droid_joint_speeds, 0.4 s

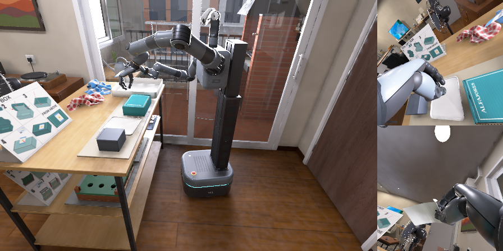R joints 6 37 -10 120 122 14 -78, 646 -176 272, 92 32 -21, 24 -6 97, 0, tips 16 39 123, 24 54 125, 6 51 125, -13 47 121. L joints 119 57 -115 93 -93 54 -111, 614 103 234, -1 2 -100, -99 -13 1, 4, tips 17 -36 123, 24 -57 124, 6 -58 124, -14 -58 121. Torso joints 660. Base. Camera 421 1329 679, -15 -84 -52, -99 15 4

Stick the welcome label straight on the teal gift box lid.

[0.14, -0.56, -0.59, 0.05, -0.33, 1.13, -0.88, 1.00, 0.000, 0.000, 0.000, 0.000, 0.000, 0.000, 0.000, 0.000, 0.000, 0.000, 0.000, 0.000, -0.20, -0.10, 0.10, -0.14, 0.11, -0.21, -0.45, 0.95, 0.000, 0.000, 0.000, 0.000, 0.000, 0.000, 0.000, 0.000, 0.000, 0.000, 0.000, 0.000, 0.000, 0.000, 0.000, 0.000]
